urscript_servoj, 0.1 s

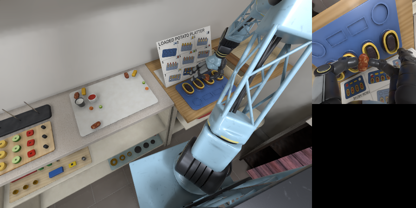R joints 56 28 18 112 -1 44 -108, 524 -365 93, 5 13 -99, 36 92 14, 23, tips 0 -26 157, 30 100 174, 0 20 160, -30 100 174. Torso joints 481. Camera 7 177 762, 54 -20 -82, -35 -94 0
servoj([0.9806, 0.4925, 0.3138, 1.9488, -0.0153, 0.7656, -1.8811])
rq_move(216)
set_thumb([0.000, -0.026, 0.157])
set_index([0.030, 0.100, 0.174])
set_middle([0.000, 0.020, 0.160])
set_ring([-0.030, 0.100, 0.174])
set_torso([0.481])

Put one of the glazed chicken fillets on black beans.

servoj([1.0235, 0.5698, 0.3394, 1.8158, -0.0629, 0.8580, -2.0443])
rq_move(241)
set_thumb([0.000, -0.024, 0.156])
set_middle([0.000, 0.016, 0.158])
set_ring([-0.030, 0.099, 0.174])
